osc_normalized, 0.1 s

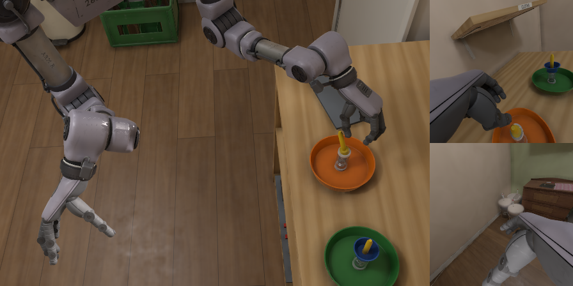R 411 -372 293, 62 -12 -78, -34 -93 -13, 96, tips 15 -12 123, 26 105 124, 5 106 125, -16 106 122, -40 102 103. L 563 280 168, 20 -22 -95, -93 -34 -12, 31, tips 15 -23 125, 22 -69 125, 5 -69 125, -11 -40 66, -27 -38 59. Base. Camera 892 -352 1132, -47 31 -82, 65 76 -8

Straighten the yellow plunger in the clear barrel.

[0.000, 0.000, 0.000, 0.000, 0.000, 0.000, -1.00, 0.000, 0.000, 0.000, 0.000, 0.000, 0.000, 0.000, 0.000, 0.000, 0.000, 0.000, 0.000, 0.000, 0.000, 0.000, 0.006, 0.002, 0.026, 0.000, 0.000, 0.000, 0.37, 0.000, 0.000, 0.000, 0.000, 0.000, 0.000, 0.000, 0.000, 0.000, 0.000, 0.000, 0.000, 0.000, 0.000, 0.000, 0.000, 0.000, 0.000]
